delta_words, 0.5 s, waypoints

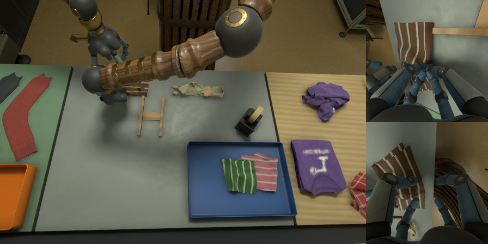R -257 737 576, 10 100 1, 71 -7 70, 71, tips 0 -46 179, 45 0 179, 0 45 179, -46 0 179. L -222 769 447, 1 91 41, 70 29 -65, 1, tips 0 7 180, 11 0 181, -2 -14 180, -10 -2 181. Base. Camera 800, 6 93 37, 100 -7 0

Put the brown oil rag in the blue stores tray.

R right 30 down 19 tipaway 1 tipleft 4 close 1t500500499i500500500m500500500r500500500 L away 1 tipaway 0 close 1t500473481i461500470m502537473r539502469 B500500500
